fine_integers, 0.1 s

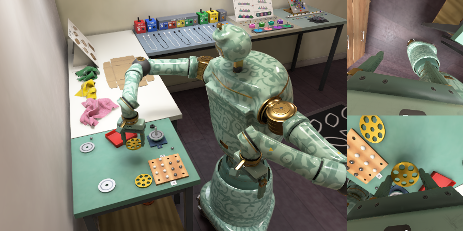R 558 -138 98, 1 0 -100, 78 -63 1, 71. L 313 320 136, -9 0 -100, 0 -100 0, 110. Base. Camera 843 780 924, -38 -71 -59, -87 50 -4
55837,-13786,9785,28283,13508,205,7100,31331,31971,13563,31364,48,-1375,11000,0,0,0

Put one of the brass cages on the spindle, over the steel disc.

51557,-15725,11884,28576,12887,-24,6114,31306,31961,13584,31372,50,-1360,11000,0,0,0
